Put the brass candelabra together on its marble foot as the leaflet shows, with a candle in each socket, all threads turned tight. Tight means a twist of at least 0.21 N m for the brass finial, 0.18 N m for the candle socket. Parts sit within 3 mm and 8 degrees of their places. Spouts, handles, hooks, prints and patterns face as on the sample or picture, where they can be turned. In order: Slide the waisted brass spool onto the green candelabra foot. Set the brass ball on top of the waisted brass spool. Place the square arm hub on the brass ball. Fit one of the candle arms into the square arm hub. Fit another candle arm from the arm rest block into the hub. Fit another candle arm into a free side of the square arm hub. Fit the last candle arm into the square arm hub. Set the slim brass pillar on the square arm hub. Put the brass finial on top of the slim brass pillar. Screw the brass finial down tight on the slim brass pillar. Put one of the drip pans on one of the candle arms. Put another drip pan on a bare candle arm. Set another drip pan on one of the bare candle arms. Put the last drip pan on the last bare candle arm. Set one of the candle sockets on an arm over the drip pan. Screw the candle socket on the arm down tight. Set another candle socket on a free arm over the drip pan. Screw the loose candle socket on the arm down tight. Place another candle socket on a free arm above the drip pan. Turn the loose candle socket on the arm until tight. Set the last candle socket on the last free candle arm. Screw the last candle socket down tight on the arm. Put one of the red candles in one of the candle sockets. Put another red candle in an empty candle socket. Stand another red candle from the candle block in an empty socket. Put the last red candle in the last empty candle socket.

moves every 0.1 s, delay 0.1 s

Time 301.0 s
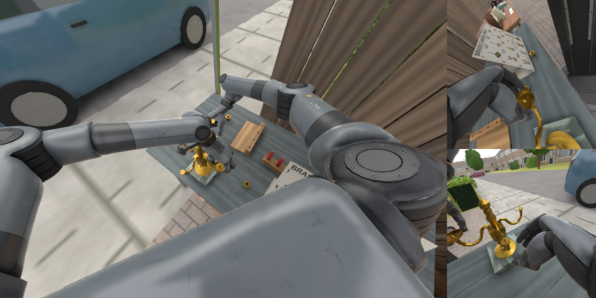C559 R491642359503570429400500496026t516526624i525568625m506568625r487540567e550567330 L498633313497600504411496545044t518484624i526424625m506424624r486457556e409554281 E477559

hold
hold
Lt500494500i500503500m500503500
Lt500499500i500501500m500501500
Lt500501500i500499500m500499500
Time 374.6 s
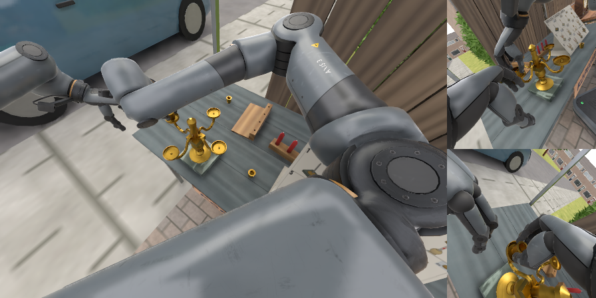C559 R453592344503600498518502598021t518528623i525565625m506565624r486543556e537534334 L422593336528595484410520462067t517495624i527412625m506412625r487459567e381538251 E477559

R501500500499471500500t500498500i500501500m500502500e527495502
R501500500498459500500t500498500i500502500m500503499
R502499500498450500500t500497500i500503500m500504500e545496499
R502499500498446501500t499496500i501505500m500504500r500498504
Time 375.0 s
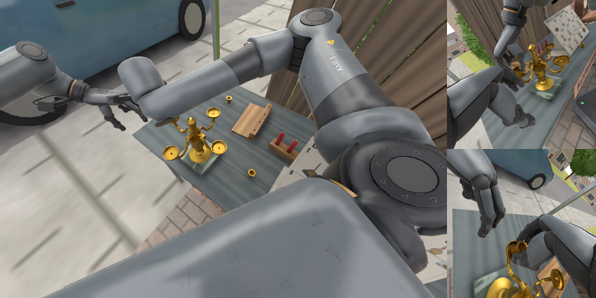C559 R453593344504600498478503598025t518526623i525567625m506567624r486543556e547532335 L422593336528595484410520462067t517495624i527412625m506412625r487459567e381538251 E477559

R502500500498445502500m500503500r500499505e541496494
R501500500498448502500m500502500r500499505
R500499501499452502500r500499506e515489495
R500499502499455501500r500499505
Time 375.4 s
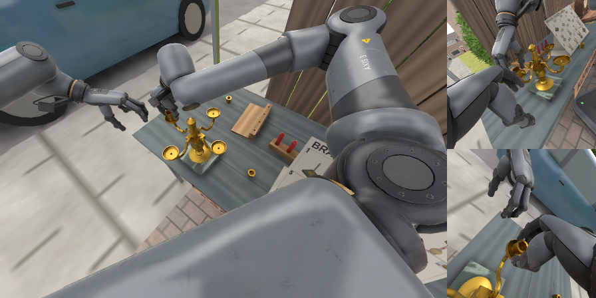C559 R454593344504600498416505553033t517522623i526572625m506571624r487542561e563531332 L422593336528595484410520462067t517495624i527412625m506412625r487459567e381538251 E477559

R500498502498458501500r500499504
R500499501498459501500e492502502
R500500501498459501500r500500501
R500500500498458500500r500500501
